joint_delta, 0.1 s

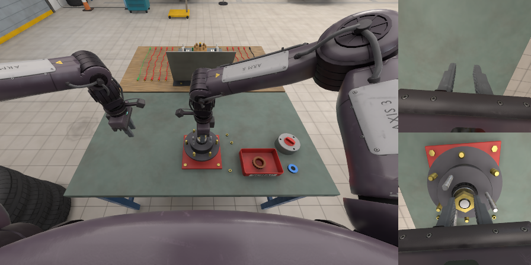R joints 108 8 -123 91 -60 17 -99, 479 -13 154, 0 0 -100, 100 3 0, 31. L joints 116 52 -126 103 -72 12 -127, 479 288 193, 0 0 -100, -100 -9 0, 30. Torso joints 785. Base. Head 0 55. Camera 130 2 684, 57 0 -82, 0 -100 0

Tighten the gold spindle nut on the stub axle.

R462521551490447467759469 L500501500501500500500500 B500500500 E501500
